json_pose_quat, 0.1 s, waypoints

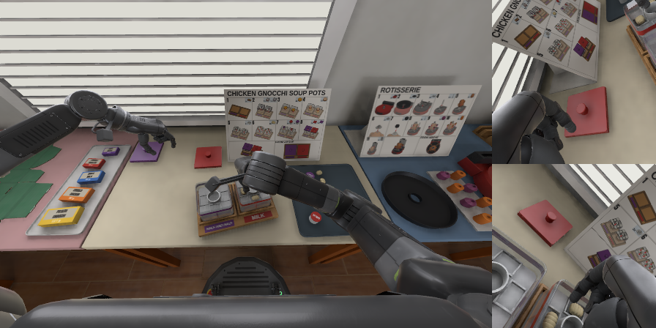R 363 6 131, 0 0 -100, 96 26 0, 19, tips 15 23 124, 15 71 125, 6 43 74, -10 41 66, -21 39 60. L 489 290 162, 1 -1 -100, -50 87 -1, 33, tips 15 -13 124, 15 -80 125, 6 -43 74, -10 -41 66, -21 -39 60. Base. Head -1 50. Camera 85 1 587, 62 -1 -79, -1 -100 0
{"right": {"position": [0.363, 0.006, 0.131], "rotation": [0.001, -0.606, -0.795, -0.002], "gripper": 0.019, "thumb": [0.015, 0.023, 0.124], "index": [0.015, 0.071, 0.125], "middle": [0.006, 0.043, 0.074], "ring": [-0.010, 0.041, 0.066], "little": [-0.021, 0.039, 0.060]}, "left": {"position": [0.489, 0.290, 0.162], "rotation": [0.003, -0.257, 0.966, -0.004], "gripper": 0.033, "thumb": [0.015, -0.013, 0.124], "index": [0.015, -0.080, 0.125], "middle": [0.006, -0.043, 0.074], "ring": [-0.010, -0.041, 0.066], "little": [-0.021, -0.039, 0.060]}, "base": [0.000, 0.000, 0.000], "head": [-0.010, 0.873]}

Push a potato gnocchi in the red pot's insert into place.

{"right": {"position": [0.363, 0.007, 0.106], "rotation": [0.001, -0.602, -0.799, -0.003], "gripper": 0.021, "thumb": [0.016, 0.021, 0.124], "index": [0.015, 0.072, 0.125], "middle": [0.006, 0.044, 0.074], "little": [-0.021, 0.039, 0.059]}, "left": {"rotation": [0.004, -0.257, 0.966, -0.003], "gripper": 0.034, "index": [0.015, -0.081, 0.125], "middle": [0.006, -0.044, 0.073]}, "base": [0.000, -0.001, 0.000], "head": [-0.012, 0.860]}
